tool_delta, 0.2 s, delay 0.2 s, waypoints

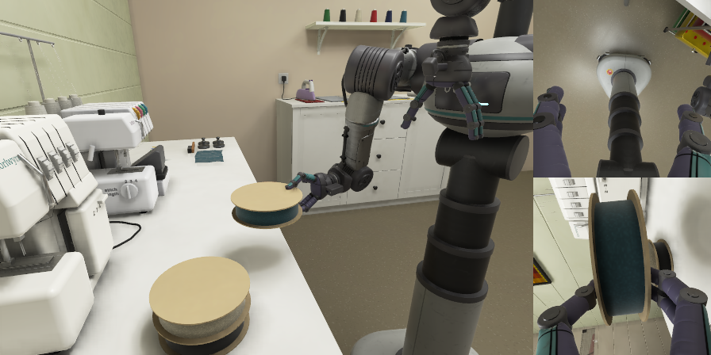R 43 232 539, -86 8 -51, 7 100 4, 29, tips 0 -20 96, 8 20 97, -8 20 97. L 248 80 431, 0 100 0, -58 0 82, 83, tips 0 50 96, 8 -49 97, -8 -49 97. Camera 354, -1 34 94, 100 2 0

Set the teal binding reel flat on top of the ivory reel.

R470495571501477499485t500526487i500476491m500476491 L500500500
